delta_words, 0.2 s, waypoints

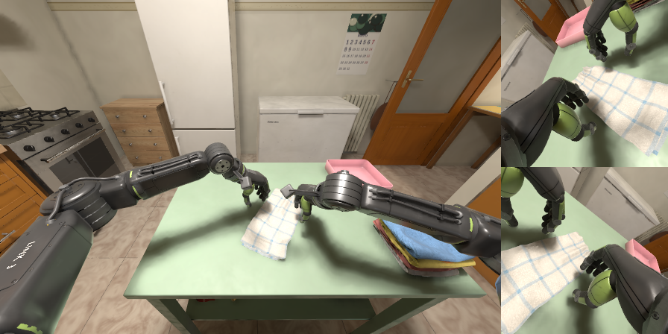R 160 429 351, -5 100 1, 3 -1 100, 41, tips 15 19 124, 21 74 126, 4 74 125, -13 75 121, -28 77 109. L 19 428 398, 3 100 -5, -84 0 -55, 40, tips 15 -19 124, 21 -74 125, 4 -74 126, -13 -75 121, -28 -77 109. Base. Camera 1311, 0 58 81, 100 0 0

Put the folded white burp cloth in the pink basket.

R left 15 down 17 away 6 cw 1 tipleft 1 close 1t500500500i500500500m500500500r500500500l500500500 L right 21 down 21 away 7 tipaway 0 close 1t500500500i500501500m500499500r500500500l500500500 B500500500
